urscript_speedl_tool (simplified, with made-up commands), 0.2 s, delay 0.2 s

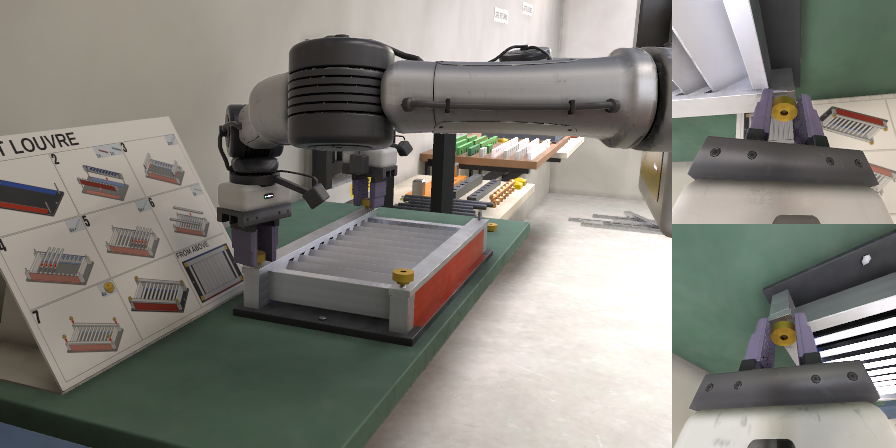R 68 277 1412, 0 100 0, 81 0 -59, 26. L -110 277 1005, 0 100 0, -64 0 -77, 27. Base. Camera 365, 0 23 97, 100 -2 0

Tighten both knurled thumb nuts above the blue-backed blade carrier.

right: speedl(in_tool([0.000, 0.000, 0.000, 0.00, 0.00, 0.10]), a=5)
right: rq_move(143)
left: speedl(in_tool([-0.001, 0.002, 0.001, 0.00, 0.00, 0.15]), a=5)
left: rq_move(140)
set_base([0.000, 0.000, 0.00])
